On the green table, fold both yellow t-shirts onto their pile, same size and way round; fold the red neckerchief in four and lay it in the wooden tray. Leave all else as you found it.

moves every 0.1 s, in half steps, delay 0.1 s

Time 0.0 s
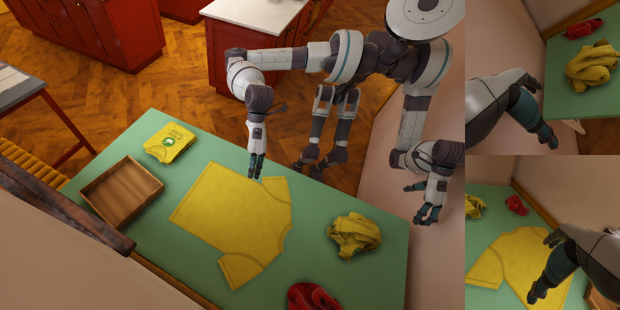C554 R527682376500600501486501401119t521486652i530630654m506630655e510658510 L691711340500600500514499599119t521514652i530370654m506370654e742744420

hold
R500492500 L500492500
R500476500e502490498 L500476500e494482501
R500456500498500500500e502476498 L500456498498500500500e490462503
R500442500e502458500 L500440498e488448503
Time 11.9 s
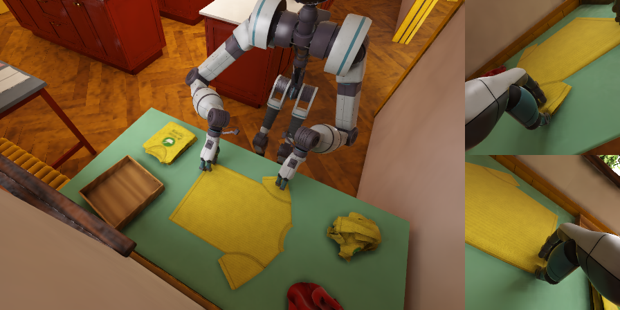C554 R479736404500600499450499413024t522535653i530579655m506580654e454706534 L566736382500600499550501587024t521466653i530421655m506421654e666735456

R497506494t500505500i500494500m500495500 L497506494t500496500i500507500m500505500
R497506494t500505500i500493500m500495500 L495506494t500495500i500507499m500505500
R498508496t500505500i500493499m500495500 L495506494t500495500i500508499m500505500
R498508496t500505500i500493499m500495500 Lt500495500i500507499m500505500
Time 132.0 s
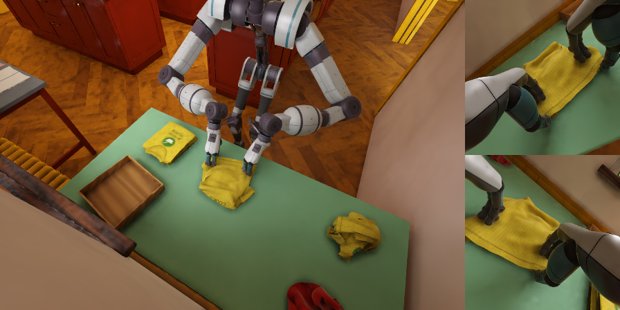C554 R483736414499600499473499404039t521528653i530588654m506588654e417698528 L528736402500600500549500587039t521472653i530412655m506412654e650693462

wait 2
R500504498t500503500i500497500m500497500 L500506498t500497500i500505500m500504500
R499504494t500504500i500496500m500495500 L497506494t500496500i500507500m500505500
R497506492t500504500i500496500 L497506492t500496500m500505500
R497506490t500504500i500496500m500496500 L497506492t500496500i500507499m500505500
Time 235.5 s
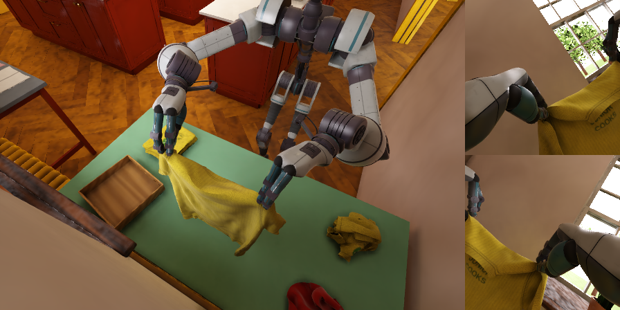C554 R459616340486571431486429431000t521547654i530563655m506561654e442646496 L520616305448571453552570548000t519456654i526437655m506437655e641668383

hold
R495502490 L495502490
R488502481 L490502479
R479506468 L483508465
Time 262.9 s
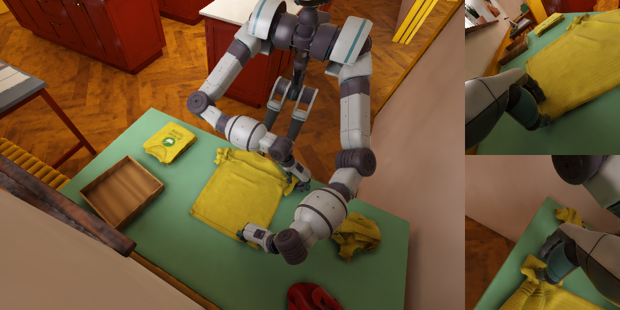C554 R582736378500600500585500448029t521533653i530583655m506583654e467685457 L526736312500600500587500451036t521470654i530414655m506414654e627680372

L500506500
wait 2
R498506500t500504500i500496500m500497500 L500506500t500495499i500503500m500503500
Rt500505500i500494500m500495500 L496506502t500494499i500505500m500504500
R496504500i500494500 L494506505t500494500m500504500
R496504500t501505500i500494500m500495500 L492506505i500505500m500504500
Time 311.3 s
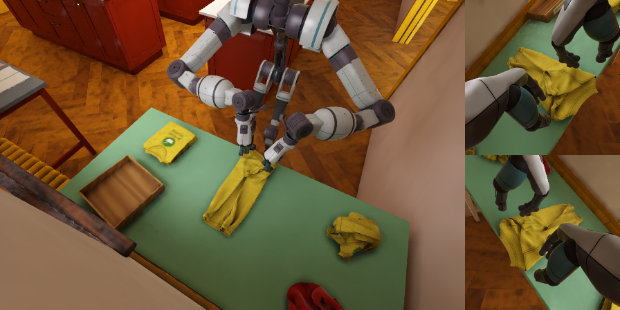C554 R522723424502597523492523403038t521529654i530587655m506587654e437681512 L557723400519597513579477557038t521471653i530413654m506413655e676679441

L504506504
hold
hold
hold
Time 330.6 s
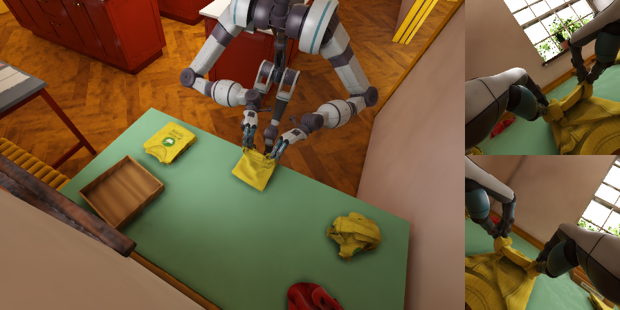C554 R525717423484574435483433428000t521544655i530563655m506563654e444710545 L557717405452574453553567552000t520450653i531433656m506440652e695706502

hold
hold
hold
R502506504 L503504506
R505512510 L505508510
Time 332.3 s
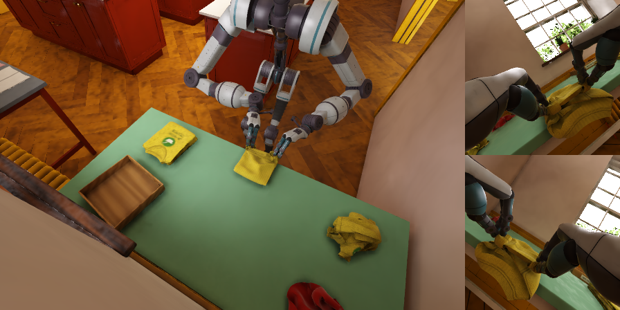C554 R531729434484571431483430431000t521544655i530563655m506563654e448717555 L564728417450571451551570550000t520450653i531433656m506440652e697708524

R500500500
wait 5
Ri499487495 Li498517494
Rt501516495i499498499m500502499 Lt502490496i499509497m500495501
Rt500500498i500509500m499512500 Lt501506499i499495499m500487502
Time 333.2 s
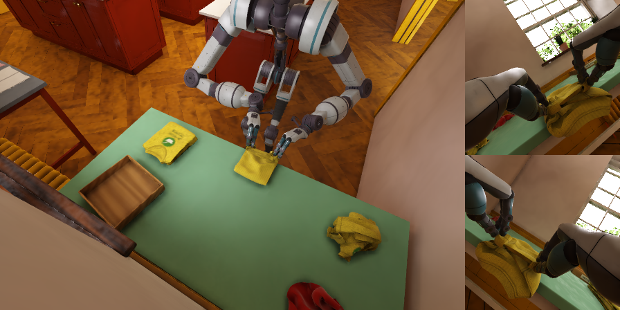C554 R531729434483571432483430431000t521544655i530563655m506563654e448717555 L565728417450571451551570550000t520450653i531433656m506440652e697707524

Rt500491499i500518500m500513500 Lt502514500i499487499m500483502
Rt501487499i500518500m500516501 Lt502516500i499487499m500486501
Ri500514499 Li500488500m500489501
Rt500495500i500505499m500506500 Lt500505500i500495500
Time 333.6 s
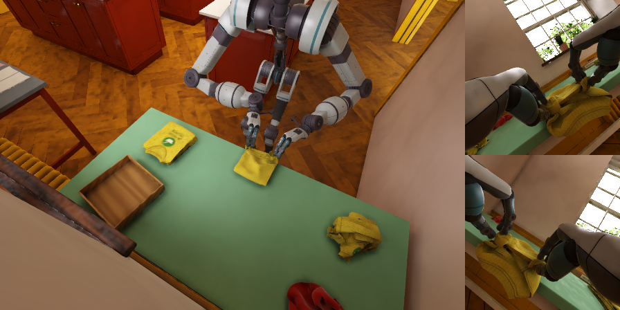C554 R531729434483571432483430431023t522536653i530580655m506579654e448717555 L565728417450571451551570550020t522463653i530422655m506423654e697707524

Rt500499500i500500499m500501500
Ri500499500
Rt500501500
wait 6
R503498506t500497500i500502500m500503500 L503498506498500502500t500501500i500498500m500498500
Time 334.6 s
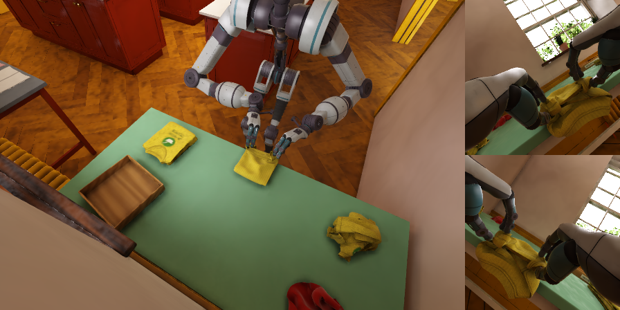C554 R531729434483571432483430431027t522534653i530582654m506582654e448717555 L565728417450571451551570550027t522466653i530418655m506418655e697707524

R507496513498500500500t500494500i500506500m500506500 L507496511t500505500i500495500m500495500
R512496523t500491500i500509500m500509500 L512496521t500508500i500492500m500491500
R516496527496500500500t500490500i500510500m500510500e507506509 L512494527498500502500t500511500i500490500m500490500
R519496530t500493500e507508509 L515498529496498502500
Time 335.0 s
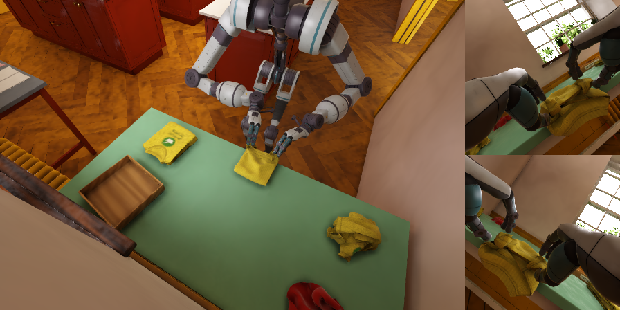C554 R533728437483570431483429432044t521526653i530590654m506590654e449718557 L566727420449570450550571549043t522473653i530410655m506410655e698706529

R519498530496502502500e509510511 L514500527496498504500
R519502530494502503500m500501500 L514504527495498507500
R519506530490502503500 L515506529493500507500
R519512530490502503500 L515512529493498507500
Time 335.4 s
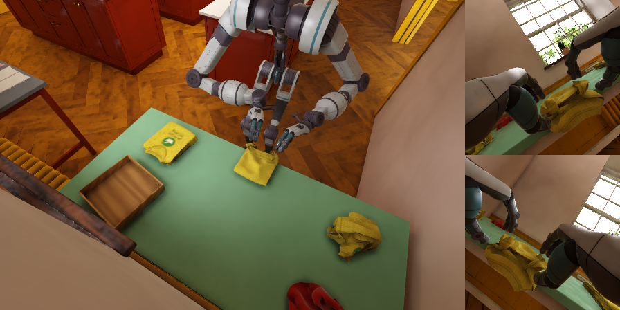C554 R536728443482567428484426435051t521522653i530594654m506594654e451720560 L569727426447566447547575547051t522478653i530406655m506407655e696707541

R517512529488502503500 L514512527493498507500
R514510523490502503500e509508513 L512512521495498507500
R512510519 L509510515496500504500
R507504507496500500500 L505506508498500502500
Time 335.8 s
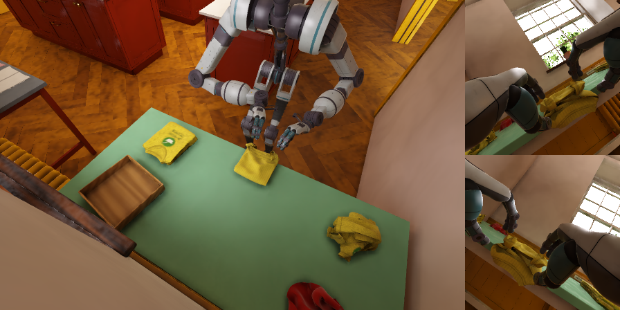C554 R539729448480562424484421440052t521522653i530594654m506594654e453722563 L572729430445562444543579544051t522478653i530406655m506407655e693707551

hold
R500500500500500500500
hold
hold
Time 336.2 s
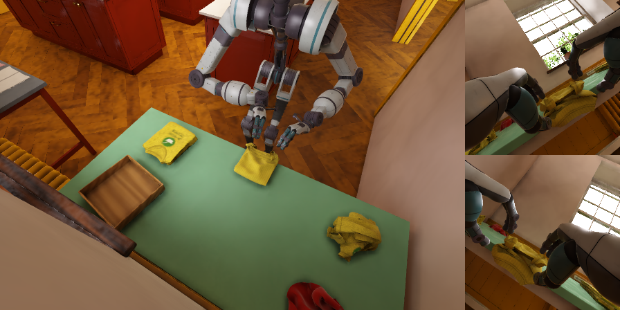C554 R540730449480561424484421441052t521522653i530594654m506594654e454722564 L572729430445561444543579544051t522478653i530406655m506407655e693707552

R498494498504500500500t500496500i500503500m500503500 L498492496504500498500t500502500i500497500m500497500
R497484494510500497500t500493500i500507500m500507500 L495484492507500493500t500506500i500494500m500494500
R495474488518500494500t500490500i500510500m500510500 L491474487513500487500t500509500i500491500m500491500
R493470487524500494500t500489500i500511500m500511500 L488472483517500484500t500511500i500490500m500489500
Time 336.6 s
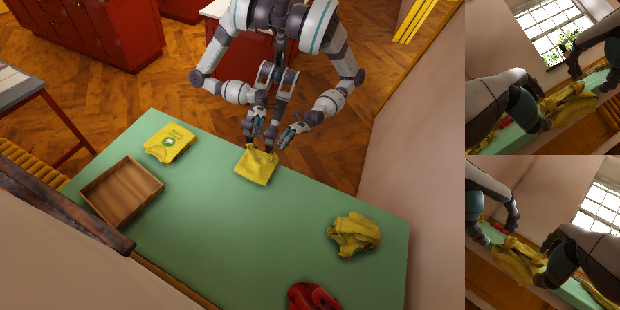C554 R539728448481566428483425436064t521516653i530600654m506600655e453722562 L571727429448566447546575547061t521483653i530401655m506401655e696705546

R493474485526500494500t500489500i500511500m500511500 L486474481519500482500t500512500i500489500m500489500
R492482483526500494500t500488500i500511500m500511500e497492462 L486482479519500482500t500512500i500489500m500489500
R490490479524500494500t500488500i500511500m500511500 L484488477519500482500t500512500i500489500m500489500
R486492477524500494500t500488500i500511500m500511500 L482494474517500482500t500511500i500489500m500489500e520476384
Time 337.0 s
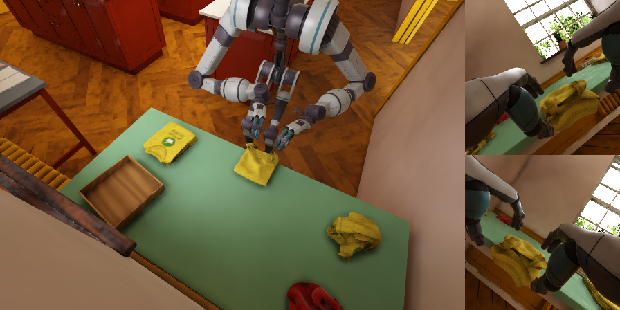C554 R538724445484578440480438424092t521502653i530614655m506614655e453720555 L569724425456578456554562556090t521497653i530387655m506387655e703701526

R488498475526500494500t500489500i500511500m500511500 L479496472517500482500t500511500i500489500m500489500e512476381
R488498473526500494500m500508500 L479496470517500482500t500509500i500491500m500491500e504478383
R488498473522500494500t500496500 L481496470517500482500e495480392
R486498475520500494500 L481498472517500484500e491482402
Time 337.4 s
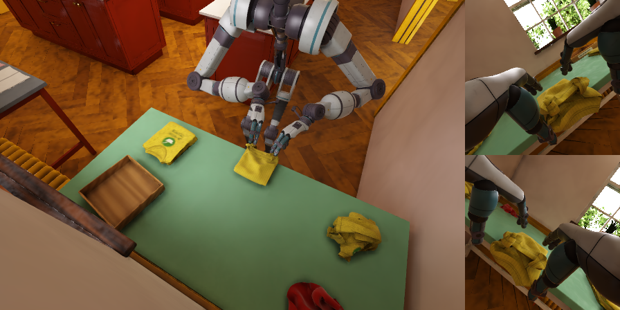C554 R535724440488588454478452415115t521490653i530625655m506625655e453718548 L565724420466588465561548563114t521510653i530374655m506375655e704697504

R486504477516500495500 L483504471513500487500
R486510477514500497500 L483510471509500491500
R488516477512500497500 L486516473507500493500
R488518479510500497500 L488520479507500493500
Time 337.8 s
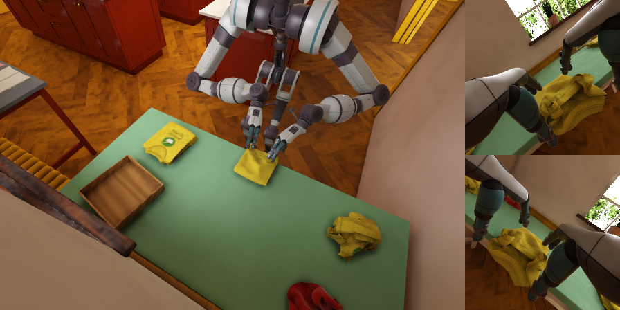C554 R532726436490592463477462411115t521490653i530625655m506626655e452717544 L562726415473592472564539566115t521510653i530374655m506375655e700696491

R493524487508500497500 L491522487507502493500
R495526494506500497500 L495524492
R500526500e496500504 L498524498502500498500
R502528502 L502526502
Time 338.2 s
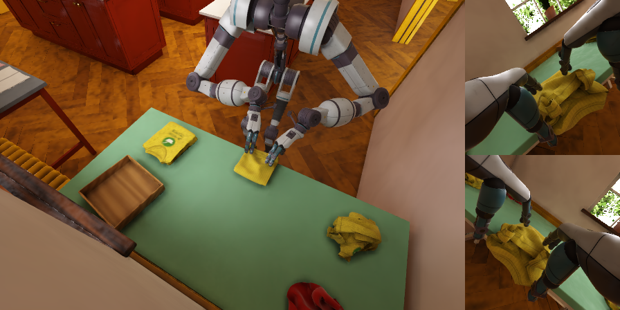C554 R532732434491594467476466409115t521490653i530625655m506626655e452717544 L561731413476594476566534567115t521510653i530374655m506375655e698697487

R500526502 L502520504
R500522502 L500516502
R500510502 L500510502
hold
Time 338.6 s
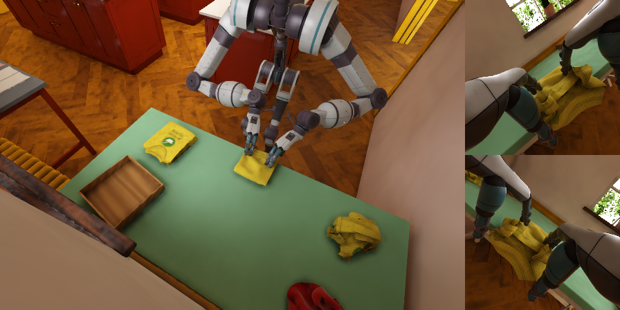C554 R532736435491594467476466409115t521490653i530625655m506626655e452718546 L561734413476594476566534567115t521510653i530374655m506375655e698698489

hold
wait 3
R505500508 L505500508
R509500513 L509500515
R512500519 L512500521
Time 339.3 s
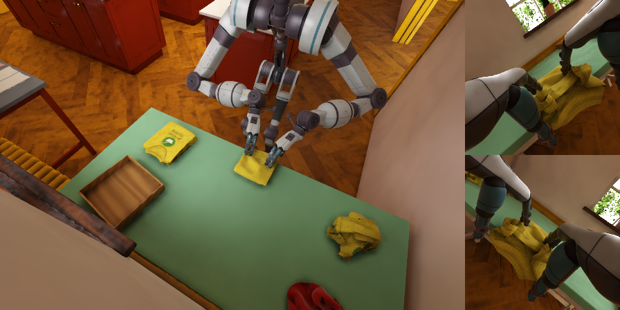C554 R532736435492594467476466409115t521490653i530625655m506626655e453718547 L562734414476594476566534567115t521510653i530374655m506375655e699698490

R510500519 L512500523
R510502519 L512502521
R510502517e502502504 L512502521
R510500517 L510500521
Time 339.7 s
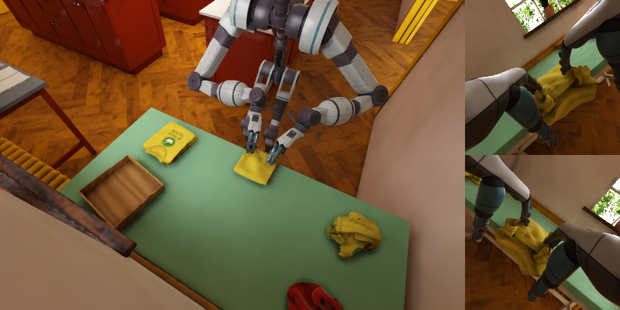C554 R534736439492594467476466409115t521490653i530626655m506626655e454719548 L564734418476594476566534567115t521510653i530374655m506375655e701696494

R510498517 L512500521
R512500519 L512502521
R512502517 L512502521
R510502517 L510500521
